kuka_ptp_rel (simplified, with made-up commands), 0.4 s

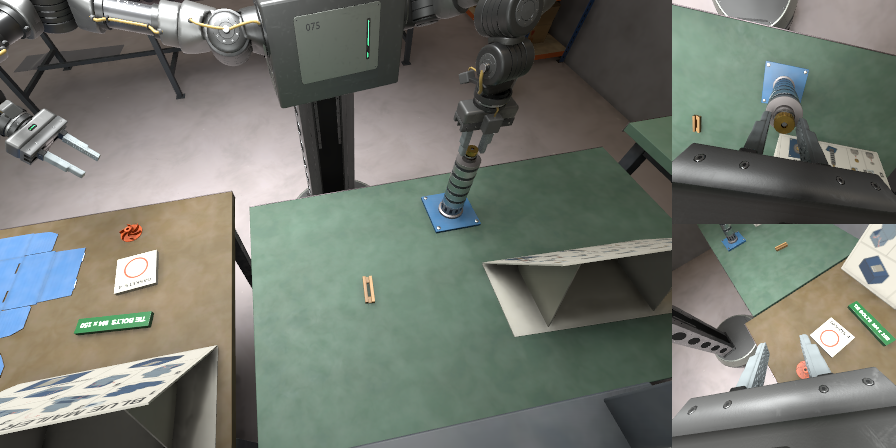R joints 42 115 -52 84 -76 63 -168, 263 -641 286, 35 61 -71, 87 -50 0, 44. L joints 122 30 -113 116 -73 23 164, 474 213 242, 0 0 -100, 16 99 0, 36. Torso joints 675. Base. Camera 961 -241 790, -57 13 -81, 29 95 -5

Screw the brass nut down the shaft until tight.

R: PTP_REL {A1 -0.06, A2 -0.01, A3 -0.02, A4 -0.06, A5 0.01, A6 0.05, A7 -0.07}
L: PTP_REL {A1 -0.04, A2 -0.09, A3 0.04, A4 -0.05, A5 -0.04, A6 0.01, A7 0.26}
L: GRIP(0.0)
